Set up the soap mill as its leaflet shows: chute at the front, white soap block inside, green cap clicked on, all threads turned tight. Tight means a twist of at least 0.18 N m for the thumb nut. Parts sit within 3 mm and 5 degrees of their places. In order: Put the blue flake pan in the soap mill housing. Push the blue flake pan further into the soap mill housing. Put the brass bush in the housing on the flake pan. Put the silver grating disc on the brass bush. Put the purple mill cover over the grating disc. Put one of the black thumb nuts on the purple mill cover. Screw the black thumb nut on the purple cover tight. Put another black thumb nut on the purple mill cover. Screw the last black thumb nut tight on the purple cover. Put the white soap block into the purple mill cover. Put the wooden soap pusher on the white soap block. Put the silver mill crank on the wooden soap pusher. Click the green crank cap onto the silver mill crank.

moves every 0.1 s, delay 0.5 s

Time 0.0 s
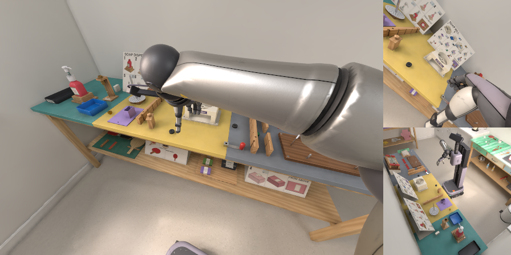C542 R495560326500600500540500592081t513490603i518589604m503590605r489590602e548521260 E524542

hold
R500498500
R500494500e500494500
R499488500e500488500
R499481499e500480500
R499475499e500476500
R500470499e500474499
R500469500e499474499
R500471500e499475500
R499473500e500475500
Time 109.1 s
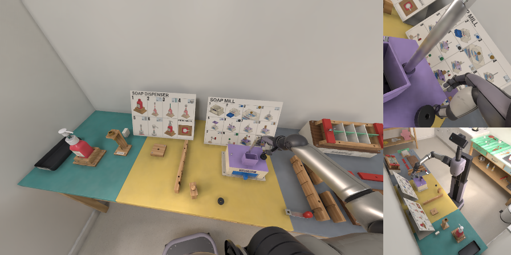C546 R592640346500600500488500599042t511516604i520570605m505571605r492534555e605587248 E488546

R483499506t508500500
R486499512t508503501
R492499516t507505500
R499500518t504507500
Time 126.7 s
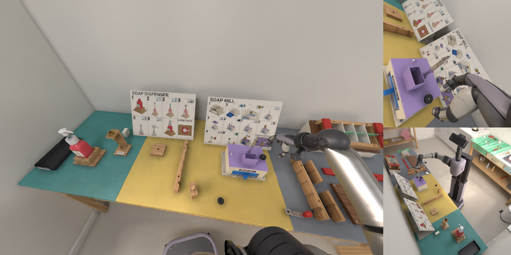C546 R587614326500600500468500595043t512512604i520567605m506567605r492534555e603595236 E488546

R473510482500477500500
R473511482500477500500e497506497
R473512483500477500500
R473512484500477500500
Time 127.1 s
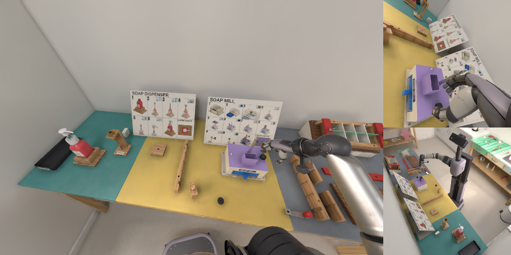C546 R579616319501600500442501582043t512512604i520567605m506567605r492534555e602597233 E488546

R473513484500477501500
R473513484499476501500
R473514484499476500500
R473514485500477500500
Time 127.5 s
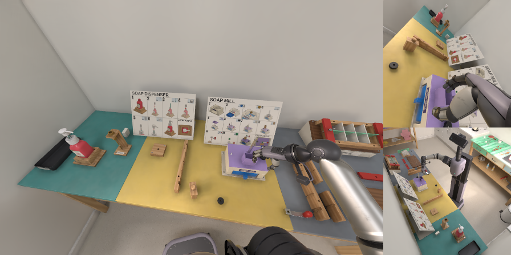C546 R569620313501600500422501562043t512512604i520567605m506567605r492534555e601599232 E488546

R473515485500477500500e502499507
R474515485500477500500
R474516486500477500500
R474517486500477500500
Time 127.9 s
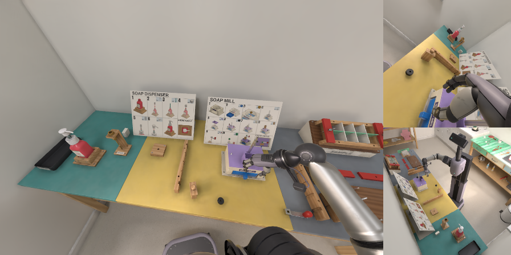C546 R560625307501600500407501537043t512512604i520567605m506567605r492534555e602598233 E488546

R474518487500477501500
R475519487500476501500
R476520487500477500500
R477521488500477500500
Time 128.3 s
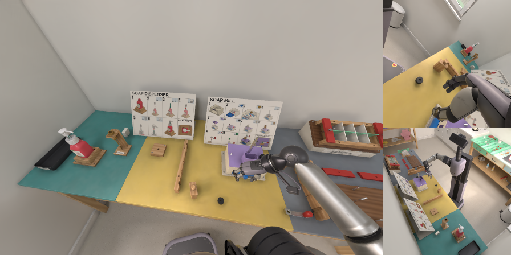C546 R551630302501600500400501510043t512512604i520567605m506567605r492534555e603597236 E488546

R478522489500477500500
R479524490500477500500
R482525491500477500500
R487527493500479500500
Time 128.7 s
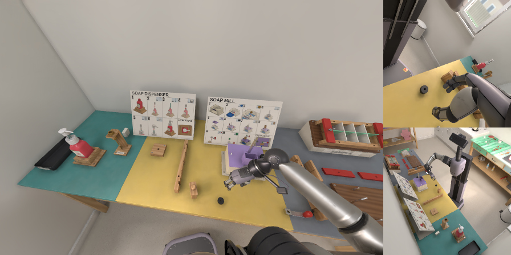C546 R543637297500600500402500481043t512512604i520567605m506567605r492534555e604593243 E488546

R492526496500483500500e484455553
R496524498500489500500e483467543
R498516499500494500500
hold
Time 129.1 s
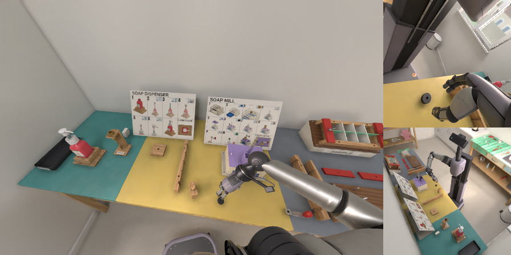C546 R535646293500600500411500454043t512512604i520567605m506567605r492534555e605582257 E488546

hold
hold
hold
R498510500
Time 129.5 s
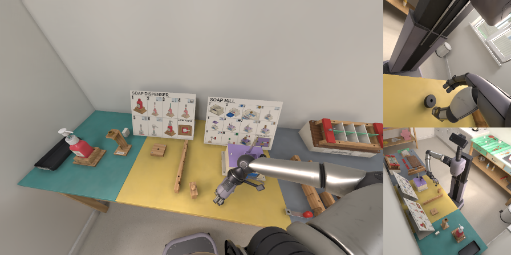C546 R534654292500600500420500440043t512512604i520567605m506567605r492534555e600569273 E488546

R498521500
R498527500
R499525500
R499516500
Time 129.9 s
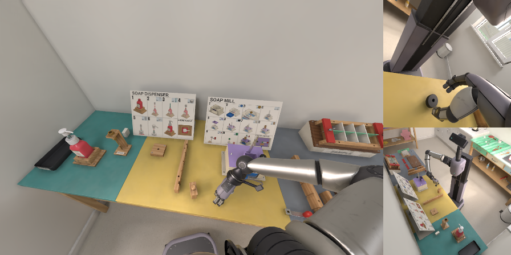C546 R534655292500600500420500439043t512512604i520567605m506567605r492534555e599569274 E488546

hold
hold
Rt500504500i500496500m500496500
Rt500505501m500495500
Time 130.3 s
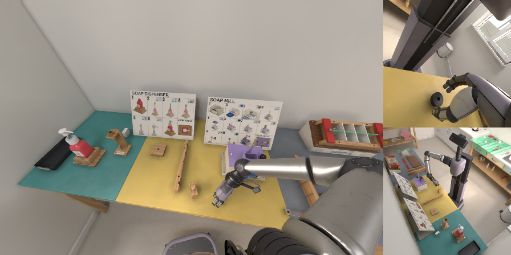C546 R533663292500600500420500439043t512512604i520567605m506567605r492534555e596569280 E488546

Rt500505500i500495500m500495500
Rt500504500i500496500m500495500
Rt500504500i500496500m500495500
Rt500504500i500496500m500495500
Rt500504500i500496500m500495500
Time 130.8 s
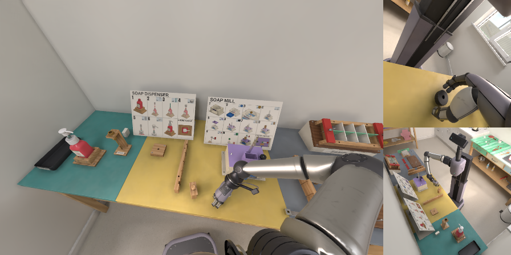C546 R533665292500600500420500440040t512513604i520565605m506565605r492534555e595569282 E488546

Rt500504500i500496500m500495500
Rt500502500i500496500m500499500
Rt500499500i500496501
Rt500504499i499500500m500497499
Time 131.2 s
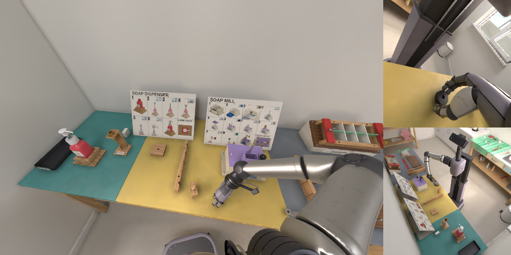C546 R533665292500600500420500440029t512518604i520560605m506559605r492534555e595569282 E488546

Rt501510498i499498499m499494498r500500499
Rt501513497i499497498r500500497
Rt501511498
Ri500495499m500494498
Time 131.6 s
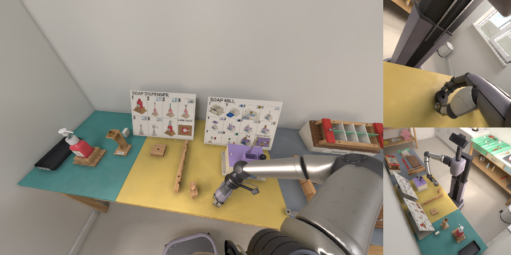C546 R533665292500600500420500440024t512520605i520557605m506556606r492534555e595569282 E488546

Rt500510498r500500498
Rr500500498
Rt500511497i499495499r500500498
Rm500494498r500500498
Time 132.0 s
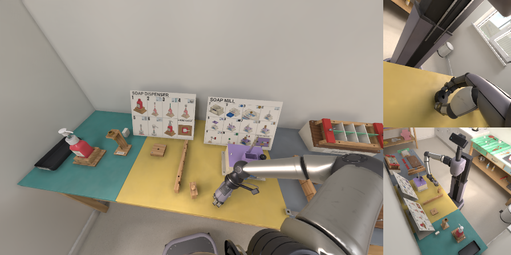C546 R533665292500600500420500440022t513522604i520557605m505555605r492534554e595569282 E488546

Rt500512497r500500498
R499498500i499494499m500493498r500501498
R499486500r500501498
R500474500500502500500t501512497i499494498m500493497
